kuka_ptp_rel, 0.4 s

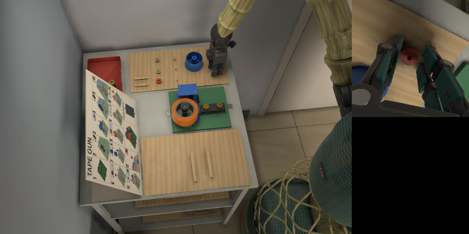R joints 152 33 -32 125 -33 -16 -23, 454 -572 23, 1 0 -100, -17 99 0, 33. Torso joints 662. Base. Camera 682 320 1286, -2 -46 -89, -100 7 -1

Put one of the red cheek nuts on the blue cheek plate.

PTP_REL {A1 -0.06, A2 0.06, A3 0.01, A4 -0.07, A5 -0.02, A6 -0.02, A7 -0.03}
GRIP(12.2)
